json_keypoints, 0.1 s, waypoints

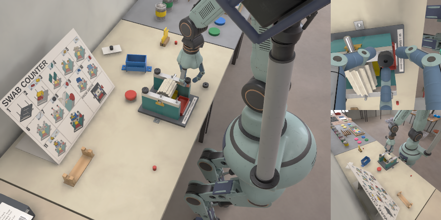R 250 -89 120, 0 0 -100, -80 60 0, 36, tips 0 -26 146, 23 13 147, -22 13 147. Base. Camera 1 784 1013, 23 -60 -77, -92 -39 2
{"arm": {"points": [250.3, -89.5, 240.4, 272.9, -106.1, 120.4, 228.1, -72.0, 120.4], "thumb": [0.0, -26.3, 146.2], "index": [22.6, 12.9, 146.6], "middle": [-22.4, 13.1, 146.7]}, "base": [0.0, 0.0, 0.000]}

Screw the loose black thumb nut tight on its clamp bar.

{"arm": {"points": [249.4, -89.8, 240.4, 262.9, -99.3, 120.4, 236.3, -78.8, 120.5], "thumb": [0.0, -14.4, 146.8], "index": [11.9, 6.8, 146.7], "middle": [-11.5, 7.1, 146.7]}, "base": [-0.2, -0.3, 0.000]}
